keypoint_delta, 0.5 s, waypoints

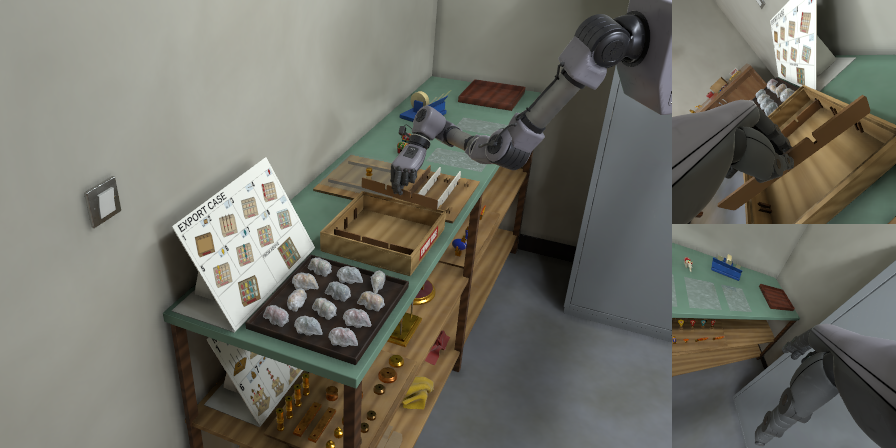R 1021 736 2158, 0 100 0, -23 0 97, 96, tips 15 -12 123, 26 105 124, 5 106 125, -16 106 122, -40 102 103. L 187 953 1795, -8 99 -10, 59 12 80, 0, tips 14 -41 124, 21 -53 126, 5 -53 125, -12 -43 56, -28 -40 51. Base. Camera 1081, 0 51 86, 100 0 0

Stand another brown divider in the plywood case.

R500500500500500500500500500 L483519482502499499505499497t508459475i498526486m500521487r500500500l500501501 B500500500
